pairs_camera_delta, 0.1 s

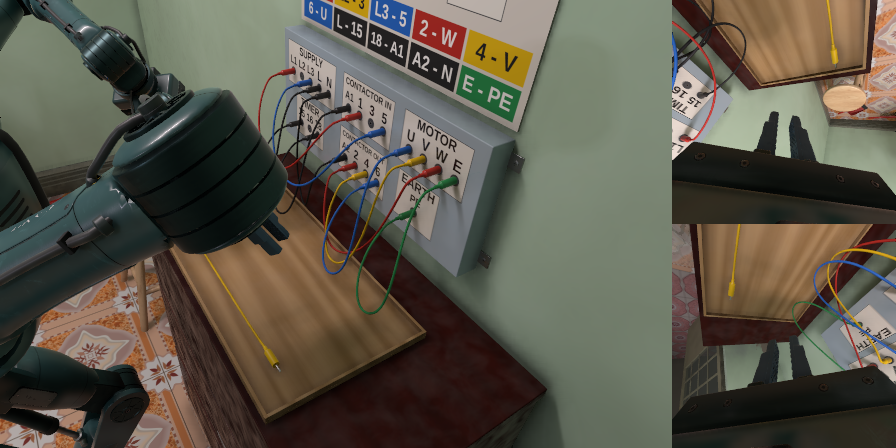R -85 22 661, 58 67 47, 32 -72 62, 17. L -312 -202 929, 19 27 94, -98 6 18, 17. Base. Camera 1465, 5 -79 -62

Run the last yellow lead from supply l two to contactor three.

R: position x=-4 y=+43 z=+5 rotation rx=-3.4 ry=+6.5 rz=+6.4 | L: position x=-17 y=+29 z=+21 rotation rx=+0.9 ry=-9.4 rz=-3.5 | base forward=+0 left=+0 turn_left=+0.0
